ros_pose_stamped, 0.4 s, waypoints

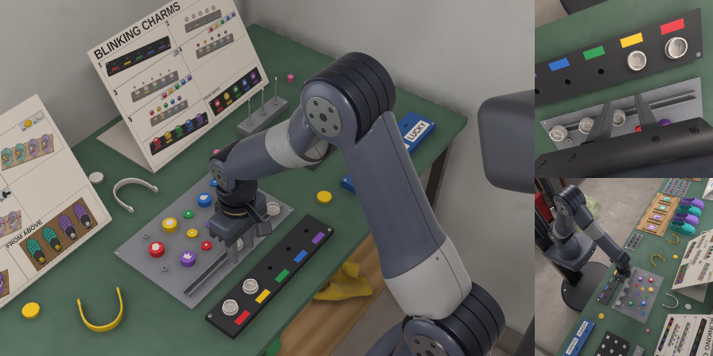R 489 -34 852, -2 0 -100, 1 100 0, 36. Base. Camera -52 570 1874, 43 -55 -71, -79 -62 0
pose: {position: {x: 0.4889, y: -0.0345, z: 0.8516}, orientation: {x: -0.002, y: -1.000, z: -0.002, w: 0.011}}
gripper: {position: 0.0355}
base: {forward: 0.0000, left: 0.0000, turn_left: 0.000}

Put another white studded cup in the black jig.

pose: {position: {x: 0.5218, y: -0.0569, z: 0.8496}, orientation: {x: -0.003, y: -1.000, z: 0.000, w: 0.011}}
base: {forward: 0.0004, left: 0.0002, turn_left: 0.000}
